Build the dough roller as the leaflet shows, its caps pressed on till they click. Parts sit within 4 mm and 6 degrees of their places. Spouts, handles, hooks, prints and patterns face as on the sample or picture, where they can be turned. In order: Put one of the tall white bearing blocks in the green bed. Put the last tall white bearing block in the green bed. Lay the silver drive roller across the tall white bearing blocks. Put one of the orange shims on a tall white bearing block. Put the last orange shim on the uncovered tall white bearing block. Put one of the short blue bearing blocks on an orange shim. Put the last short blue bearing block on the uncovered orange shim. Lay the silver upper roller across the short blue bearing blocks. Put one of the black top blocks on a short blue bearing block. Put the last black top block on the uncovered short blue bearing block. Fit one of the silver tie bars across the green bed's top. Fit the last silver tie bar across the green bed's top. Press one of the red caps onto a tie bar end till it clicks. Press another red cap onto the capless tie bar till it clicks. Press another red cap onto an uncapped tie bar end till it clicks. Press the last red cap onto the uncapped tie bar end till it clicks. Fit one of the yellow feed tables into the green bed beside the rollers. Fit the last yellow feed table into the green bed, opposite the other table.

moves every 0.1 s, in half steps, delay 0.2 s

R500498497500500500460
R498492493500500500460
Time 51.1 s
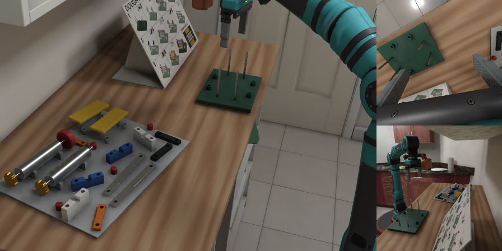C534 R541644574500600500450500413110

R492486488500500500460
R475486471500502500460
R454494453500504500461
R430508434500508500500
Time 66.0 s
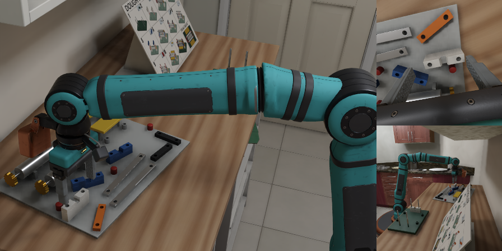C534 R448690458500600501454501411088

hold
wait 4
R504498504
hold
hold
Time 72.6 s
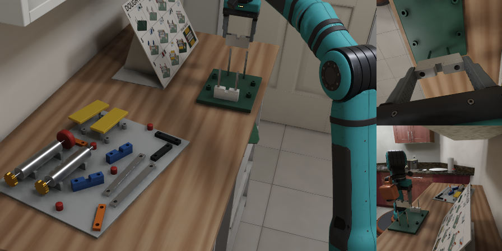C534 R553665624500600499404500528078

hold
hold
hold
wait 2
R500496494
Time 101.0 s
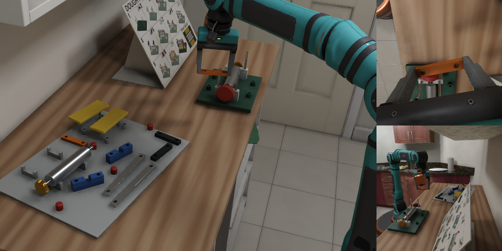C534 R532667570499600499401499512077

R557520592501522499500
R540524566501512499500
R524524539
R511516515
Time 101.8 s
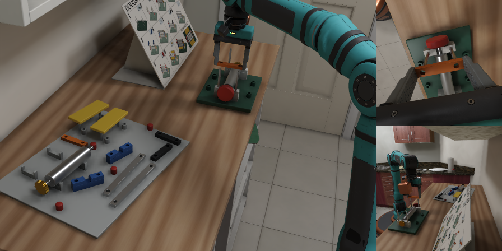C534 R543673589500600500404500528077

hold
hold
R500498494
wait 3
R500496497
hold
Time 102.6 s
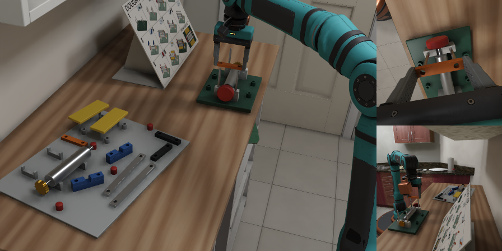C534 R543673589500600500404500528077

R500498497
R501502496
R501506496500502500500
R501508496
R500508497
R500510497
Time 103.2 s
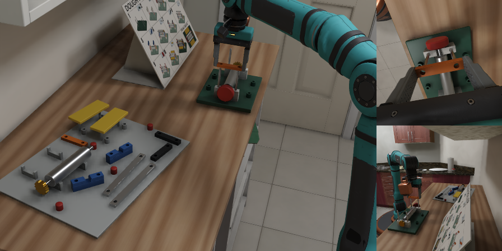C534 R543674589500600500404500528077

R500516497
R500528497
R500542497
R500558497
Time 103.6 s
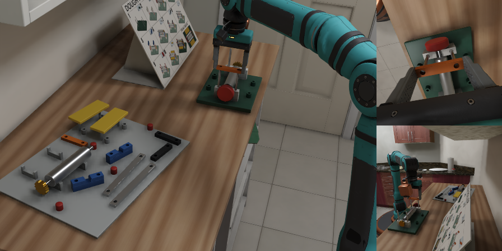C534 R543677589500600500404500529077

R501562499
R503554497
R503540497
R501524496
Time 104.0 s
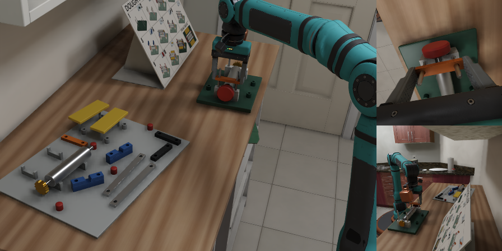C534 R543688589500600499404500529077

R500514497500500500510
R500504497500500500506
hold
hold
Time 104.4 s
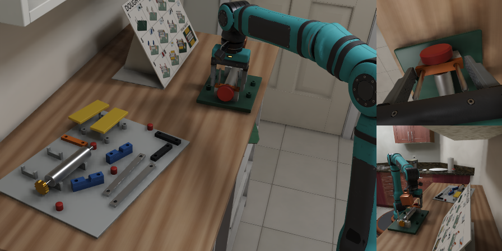C534 R543692589500600499404500529083

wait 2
R501484499
R501468499
R501438499
R500414497
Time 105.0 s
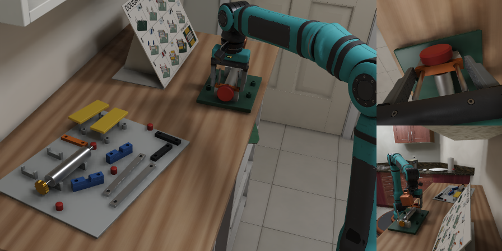C534 R543691589500600499404500529083

R491398492501498501500
R481398482501494501500
R453412465500484500500
R428430448500476500500
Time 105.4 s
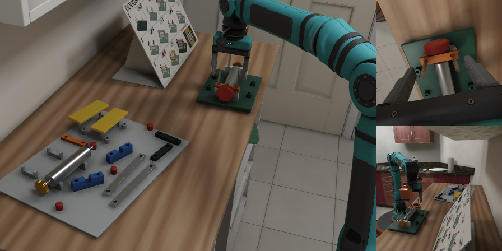C534 R543679589500600500404500528083

R403454434500466500500
R395470426500458500460
R392484423500454500460
R389492423500454500460
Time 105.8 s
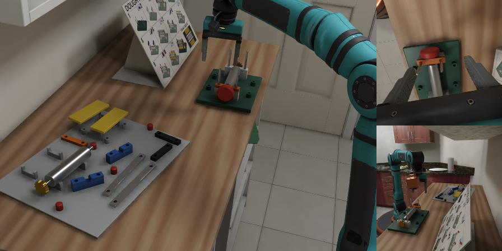C534 R530665580500600500401500513083

R389498423499454501466
R389502420499454501500
R390508422499454501500
R390512422500454503500
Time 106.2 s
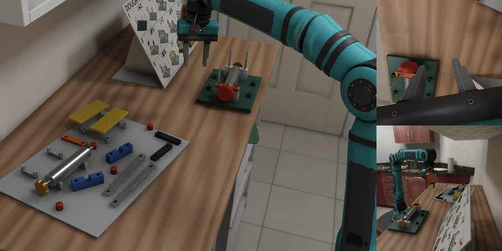C534 R510664567500600500401500486043

R389516423500454503500
R389520423499454501500
R390522424500456500500
R390526424500456500500
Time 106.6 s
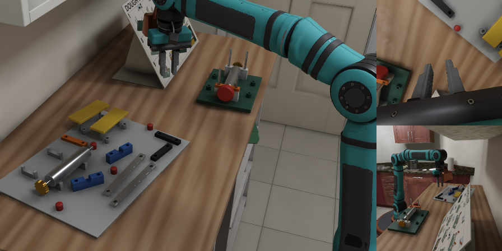C534 R494666556500600500407500462021

R392528426499454501500
R393530424499454501500
R395532426499454501500
R395536426501454501500
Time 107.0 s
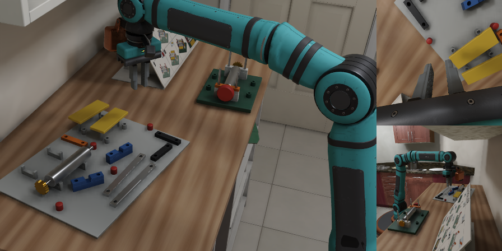C534 R474671543501600500421501439021

R395542428500456503500
R398548431499458501500
R411556438499468501500
R425562448500478500500
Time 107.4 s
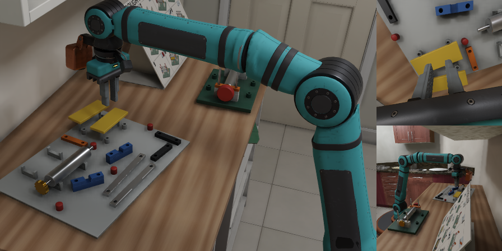C534 R456677531500600501441501419021

R453568465500488500500
R478570483
R494562495
R503544500
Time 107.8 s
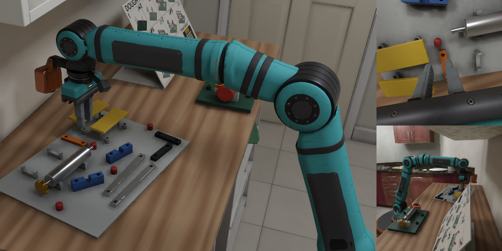C534 R441689521501600501455501411021

R501524501
hold
hold
R503498500
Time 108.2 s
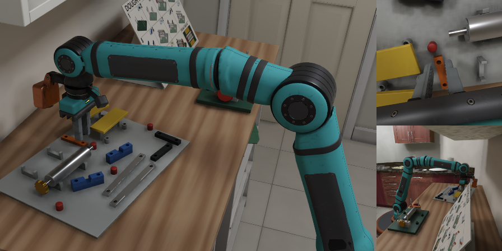C534 R441697521501600500455501411021

hold
hold
hold
hold
R503498503
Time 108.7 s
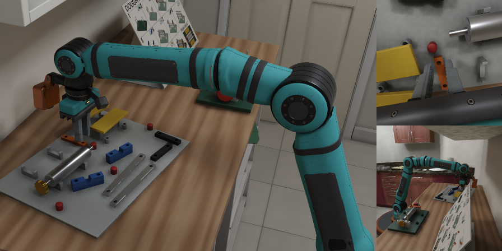C534 R441697521500600500455500411021

hold
hold
R503496500
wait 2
R503508500
R501518499
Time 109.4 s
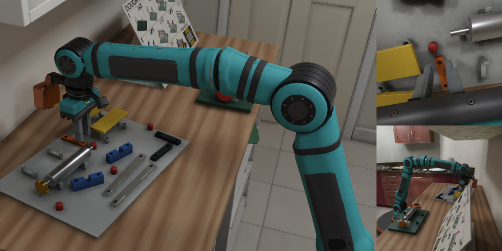C534 R441697521500600500455500411021

R501526499
R501526499
R503520500
R503514500
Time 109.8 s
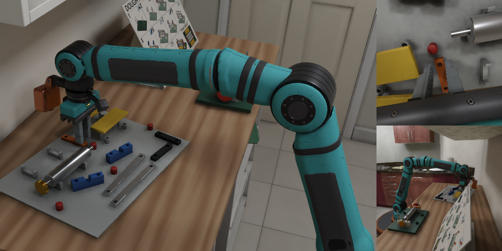C534 R441701521501600500455500411021

R503508500
R503504500499500501479
hold
hold
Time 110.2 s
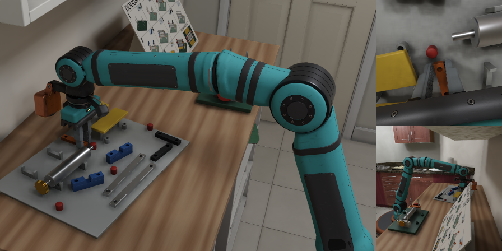C534 R441704521500600500455500411021

hold
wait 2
R500488500
R500474500
R501446499
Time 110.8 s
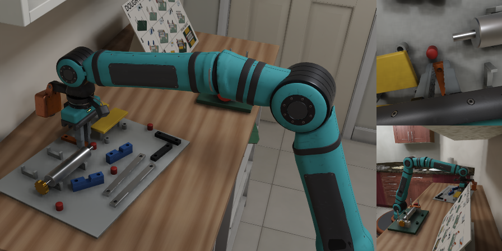C534 R441704521500600500455500411015

R506422500
R515404511
R529404524
R555412547500498500500
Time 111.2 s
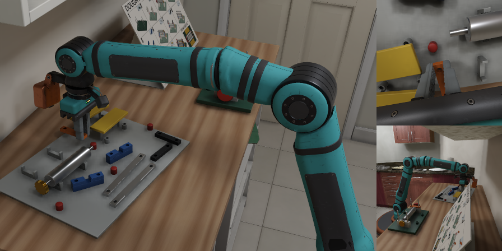C534 R441695521500600500455500411015

R577426564
R596440579500496500500
R602450584
R603462589501496499500
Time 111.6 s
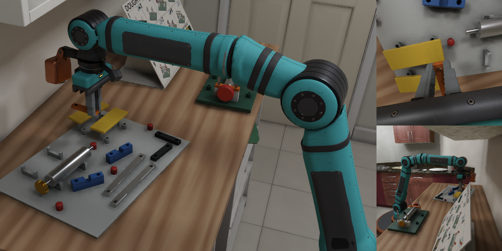C534 R452679531499600500456499410015

R605468590501496499500
R605474590501494499500
R606476589
R606478589501494501500
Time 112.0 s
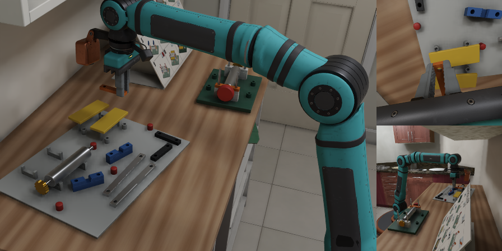C534 R470674546500600499459499409015

R606482589
R606484589501494499500
R606486589
R605488590501494499500
